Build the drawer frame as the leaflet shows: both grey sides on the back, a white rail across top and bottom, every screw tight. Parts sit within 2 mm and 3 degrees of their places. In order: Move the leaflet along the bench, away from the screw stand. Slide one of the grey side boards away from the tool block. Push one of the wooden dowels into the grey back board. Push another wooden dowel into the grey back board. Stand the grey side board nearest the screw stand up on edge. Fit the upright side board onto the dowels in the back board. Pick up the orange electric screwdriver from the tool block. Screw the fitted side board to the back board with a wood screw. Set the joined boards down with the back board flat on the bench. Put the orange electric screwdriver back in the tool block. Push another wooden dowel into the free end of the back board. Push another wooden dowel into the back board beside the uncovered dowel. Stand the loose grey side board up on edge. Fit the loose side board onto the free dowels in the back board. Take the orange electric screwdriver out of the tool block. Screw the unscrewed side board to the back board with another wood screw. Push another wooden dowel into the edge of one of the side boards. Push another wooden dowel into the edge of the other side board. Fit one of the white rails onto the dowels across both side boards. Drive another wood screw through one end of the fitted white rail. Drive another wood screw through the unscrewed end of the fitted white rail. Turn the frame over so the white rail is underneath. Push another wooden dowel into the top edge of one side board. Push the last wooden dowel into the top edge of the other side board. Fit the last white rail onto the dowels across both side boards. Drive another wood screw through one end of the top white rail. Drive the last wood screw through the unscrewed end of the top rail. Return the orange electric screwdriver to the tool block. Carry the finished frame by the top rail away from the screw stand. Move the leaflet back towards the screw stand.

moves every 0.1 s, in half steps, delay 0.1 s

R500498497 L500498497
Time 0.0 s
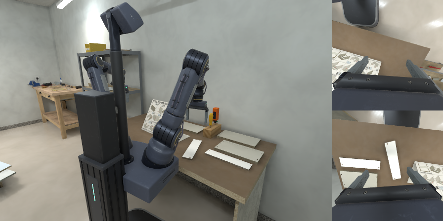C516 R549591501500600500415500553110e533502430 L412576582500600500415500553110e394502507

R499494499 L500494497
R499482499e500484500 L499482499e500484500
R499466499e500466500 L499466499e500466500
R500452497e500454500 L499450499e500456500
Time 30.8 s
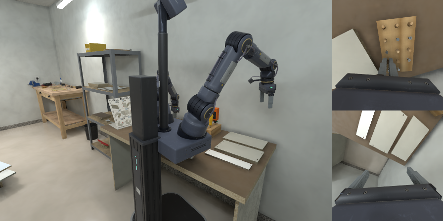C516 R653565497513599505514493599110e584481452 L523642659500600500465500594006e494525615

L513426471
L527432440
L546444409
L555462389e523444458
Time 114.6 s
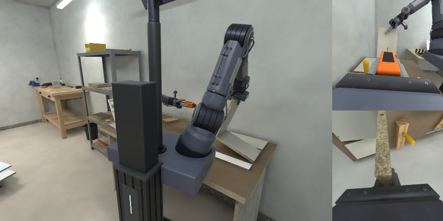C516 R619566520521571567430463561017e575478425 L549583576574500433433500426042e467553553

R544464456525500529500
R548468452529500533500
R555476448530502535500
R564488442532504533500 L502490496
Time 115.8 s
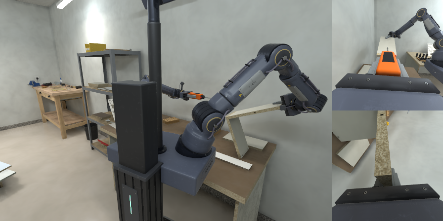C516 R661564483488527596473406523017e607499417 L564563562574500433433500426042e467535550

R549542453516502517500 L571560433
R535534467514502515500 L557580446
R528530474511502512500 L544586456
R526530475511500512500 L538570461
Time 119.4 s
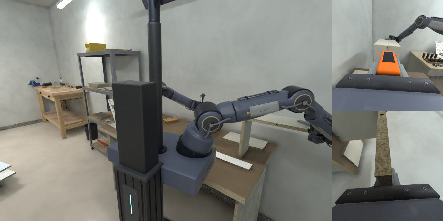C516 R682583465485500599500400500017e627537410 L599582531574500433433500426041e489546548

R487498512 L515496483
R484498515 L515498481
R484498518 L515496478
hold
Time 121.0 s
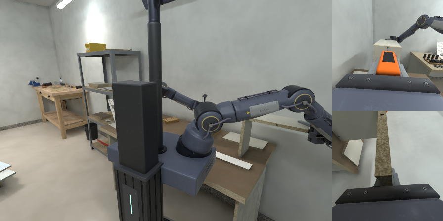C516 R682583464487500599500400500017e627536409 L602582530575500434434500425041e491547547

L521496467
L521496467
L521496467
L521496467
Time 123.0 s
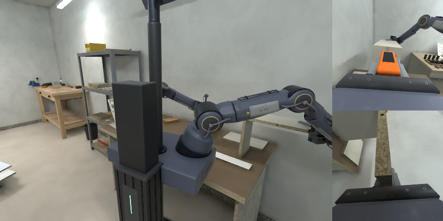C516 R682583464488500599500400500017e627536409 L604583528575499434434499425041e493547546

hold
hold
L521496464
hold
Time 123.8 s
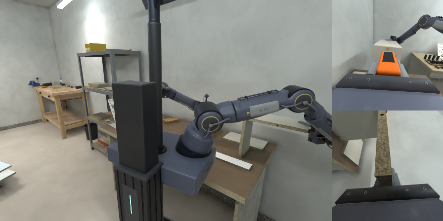C516 R682583464488500599500400500017e627536409 L604583528575499434434499425041e493547546

L521496464
L521496464
hold
hold
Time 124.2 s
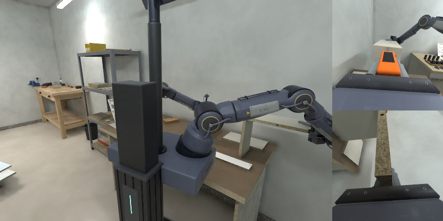C516 R682583464488500599500400500017e627536409 L604583528575499434434498425041e493547546

hold
R484496521 L506496478
R490494512 L492496491
R491496511 L477496508
L464496523
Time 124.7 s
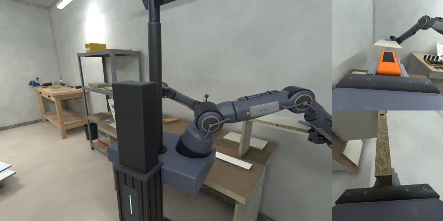C516 R682583464487499599500400499017e627537409 L604582528575499434434499425041e492547546

L448498541
L441498551
L448496547
R494494500499500499500 L458496534
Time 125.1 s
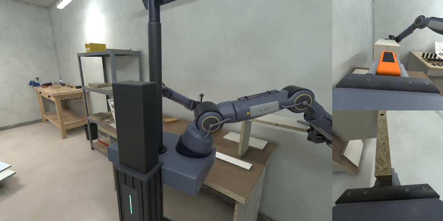C516 R682583465485500599500400500017e627536410 L595582535574500433433500426041e486546548

R483480511495500494500e493466515 L460490527508498506500
R465462527490500487500 L450482531518496513500
R446444545482500478500 L428470540529496522500
R433436558479500475500 L409466553537494528500
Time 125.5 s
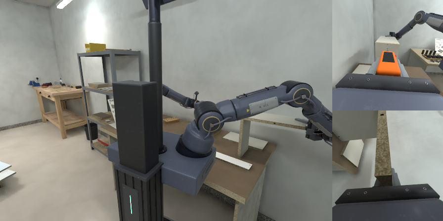C516 R679580468486504599496400504017e625529412 L586581542575507434434502425041e479539549

R426436564477500472500 L401458561542492532500
R425444566478500474500 L399460562543492534500
R422450569477498475500 L398458564544492535500
R422458569477498475500 L398458564543492534500
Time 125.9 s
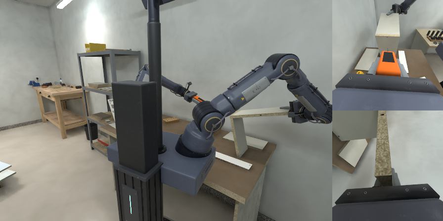C516 R664567481489523597477405520017e610503417 L566573554573543446437509423041e467515542

R416462571477498472500 L395454566544492532500
R419470569477498472500 L395456566544492532500
R417478570474498472500 L393454568544492535500
R423486564473498471500 L395454566543492534500
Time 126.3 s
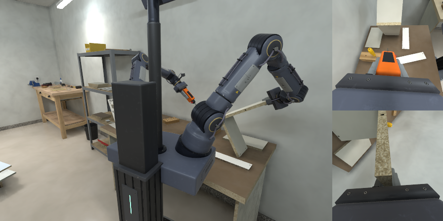C516 R646559496495541591460416536017e592487417 L544565568561573469439518423041e460497529

R430496560471498469500 L395452566543492534500
R436508555471498469500 L393452568543492534500
R439518552474498472500 L396450568543492534500
R441522551475498474500 L395448569546492534500
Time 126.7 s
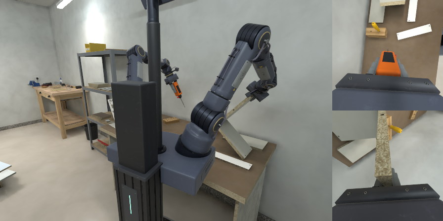C516 R631558509508560580442438552017e581481415 L521556582541591498438526426041e456488518

R446504545481498480500 L404452561540494531500
R451480541483498483500 L415456553535494528500
R452446540489494483500 L431462543529496522500
R448414538493486484500 L445468532524496516500
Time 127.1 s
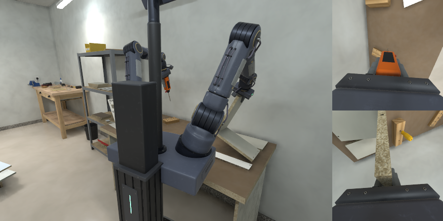C516 R621561518520573566432462563017e575478422 L501546595519595526435532431041e453484510

R448392533496478493500 L464478520517498512500
R453386526499472499500 L486490508
R455388526501470499500
R453386528501470499500
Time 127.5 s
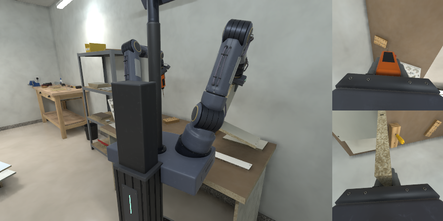C516 R611543525516577562421472555017e569476420 L493542600510592537433534434041e452482508

R443390530500470500500
R435398534503470500500 L497496497
R428402538503470500500
R422412540503470500500
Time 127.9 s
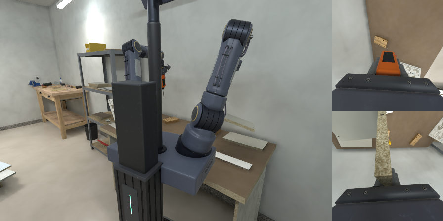C516 R600522531502579562412473538017e569476422 L493542600510592537433534434041e452482508

R414422546503468500500
R411434548503470500500
R405446551503470500500
R401460552504470502500
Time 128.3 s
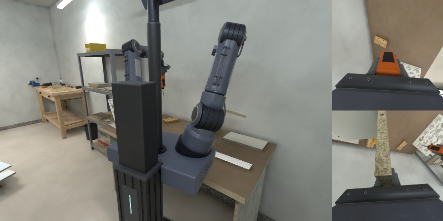C516 R583507541488579561405473517017e567477432 L493542600510592537433534434041e452482508

R398476552506470503500
R397490554504470502500
R402508551501472501500
R404522550503472500500
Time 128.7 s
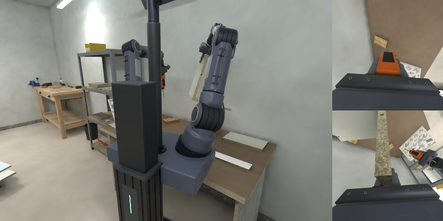C516 R561502553474576559404471495017e564479444 L493542601510592537433534434041e452482508

R407538547504474502500
R414550543503476503500
R421564539501480501500
R431570535501482501500
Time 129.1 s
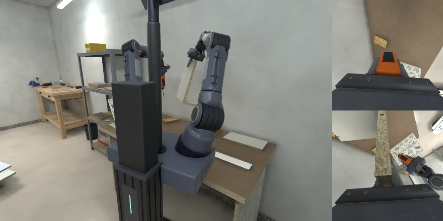C516 R541511565461574555408470475017e561483455 L493542601510592537433534434041e452482508

R437578529500486500500
R444586525499490499500
R454592521499494499500e480524540
R461598520
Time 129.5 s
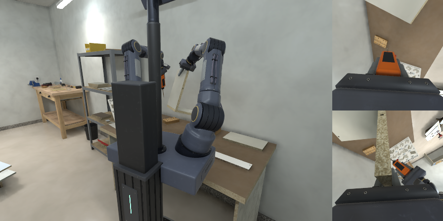C516 R527528573455572552411470465017e559487463 L493542601510592537433534434041e452482508

R466600516
R467600512497500497500
R469596505499500496500
R472586496499500493500
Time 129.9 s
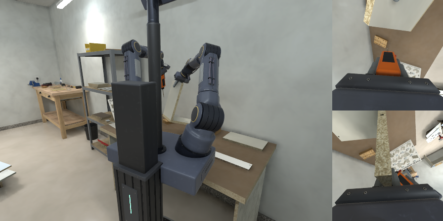C516 R518550578454572552412470463017e556492470 L493542601510592537433534434041e452483508

R473574487500500489500
R471568481502500487500
R462560478505500485500
R457552475505500482500
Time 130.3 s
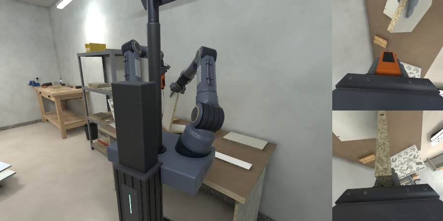C516 R511568577459573554410477463017e552495474 L493542601510592537433534434041e452483508

R453542473506500480500
R458532476505500482500
R464530479505500485500
R474524484505500487500
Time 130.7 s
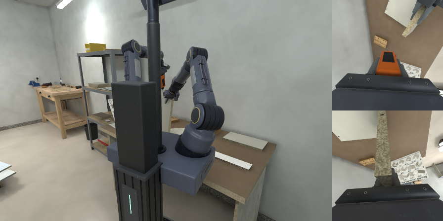C516 R502579573469576557408490462017e540495474 L492542601510592537433534434041e452483508

R478520485506500489500
R482516487505500490500
R488510490
R495502491502498496500
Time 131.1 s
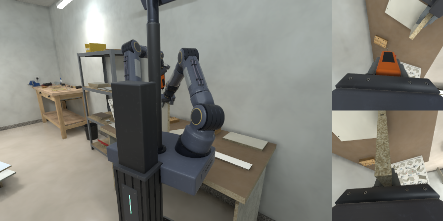C516 R496585571475576560407499463017e530496473 L493542601510592537433534434041e452483508

hold
hold
hold
hold
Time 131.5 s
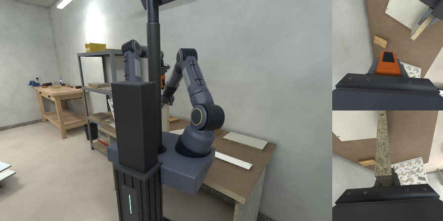C516 R495586570475576560408500462017e529496473 L493542601510592537433534434041e452483508

hold
L503496494
L504496493
hold
hold
hold
R502494496500500500500
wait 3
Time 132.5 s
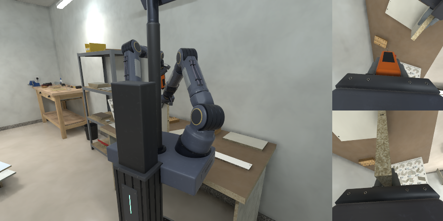C516 R495586570476576560407500462017e529496473 L493542600510592537433534434041e452483508

R500498497500500500528
hold
hold
hold
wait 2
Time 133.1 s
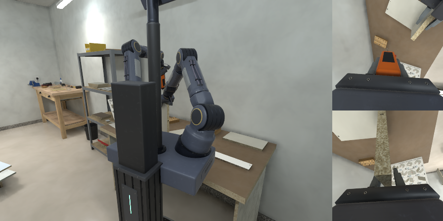C516 R495586570476576560407500462040e529496473 L493542600510592537433534434041e452483508

hold
hold
R503494492
R508476479
R515454464
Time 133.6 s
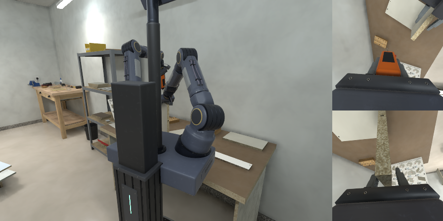C516 R496585569476577560408500462045e529496473 L493542600510592537433534434041e452483508

R525440448499502499500 L500494494
R541436442497504500500
R568446438490510501500
R596460439484516504500
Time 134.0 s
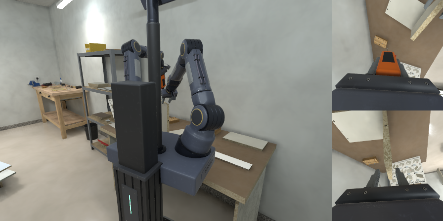C516 R502573559477577559407500464045e533487462 L493542600510592537433534434041e452483508

R613472439482520504500
R619480440479522504500
R622486437479524504500
R621490438480524502500
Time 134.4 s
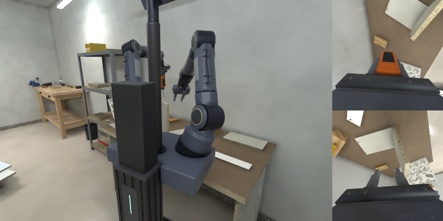C516 R526568547482584551403493478045e544480450 L493542600510592537433534434041e452483508

R621490438482524501500
R619492440482524501500e529490464
R621494438482524501500e528494468
R622494437482524501500e529496473
